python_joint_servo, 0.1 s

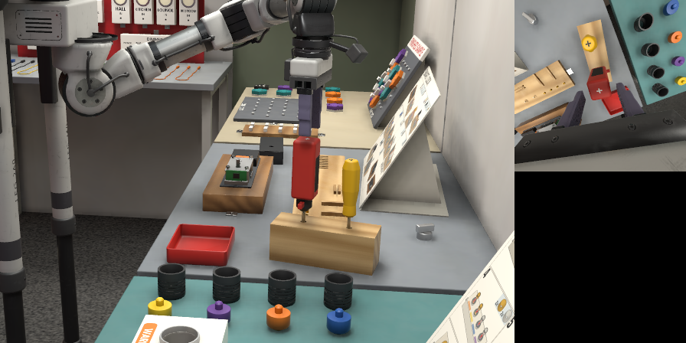R joints -25 112 80 91 -112 -99 -57, 706 -216 1112, 1 0 -100, -23 -97 -1, 55. Torso joints 642. Base. Camera 719 -1506 1405, -8 96 -28, 100 9 2
arm.servo_j([-0.429, 1.960, 1.390, 1.593, -1.958, -1.729, -0.993])
arm.gripper.move(0.055)
torso.move(0.642)
base.move(0.000, 0.000, 0.000)

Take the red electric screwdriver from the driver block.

arm.servo_j([-0.435, 1.956, 1.390, 1.604, -1.955, -1.724, -0.996])
